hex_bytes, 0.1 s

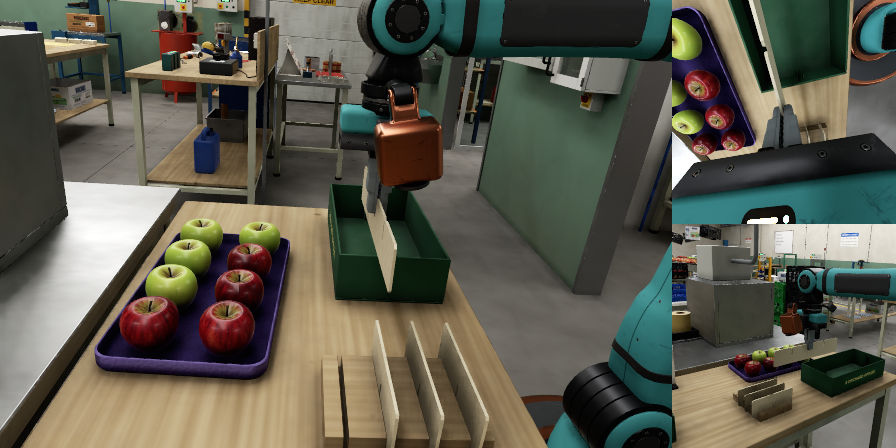R 71 222 612, 0 100 -1, 100 0 5, 2. Camera 1238, 3 39 92, 100 -8 0

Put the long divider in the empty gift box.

931838802800800800FFF
